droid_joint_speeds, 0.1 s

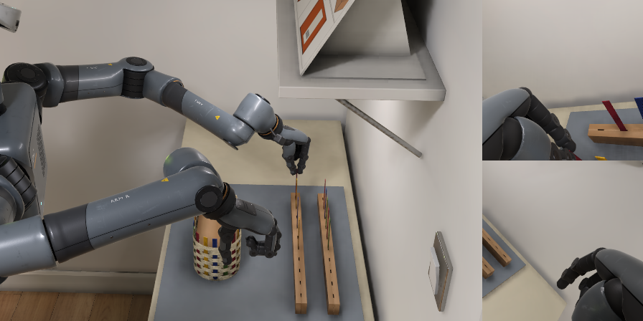R joints 120 113 -110 106 -82 61 -165, 517 -372 305, 0 0 -100, 100 0 0, 45, tips 17 5 123, 27 88 125, 6 44 74, -13 40 67. L joints 69 44 -69 85 41 -76 87, 727 142 132, 7 -4 -100, -89 -44 -5, 0, tips 17 -40 124, 24 -53 126, 6 -44 75, -13 -40 67. Torso joints 591. Base. Camera 332 -1339 1134, 14 83 -54, 99 -17 0

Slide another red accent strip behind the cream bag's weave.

[0.00, 0.00, 0.00, 0.00, 0.00, -0.01, 0.00, 0.53, 0.000, 0.000, 0.000, 0.000, 0.000, 0.000, 0.000, 0.000, 0.000, 0.000, 0.000, 0.000, 0.25, 0.09, 0.25, 0.13, 0.25, -0.36, -0.19, 1.00, 0.004, -0.036, -0.013, 0.000, 0.039, -0.018, 0.000, 0.000, -0.015, 0.000, 0.000, -0.010, 0.002, 0.000, 0.000, 0.00]
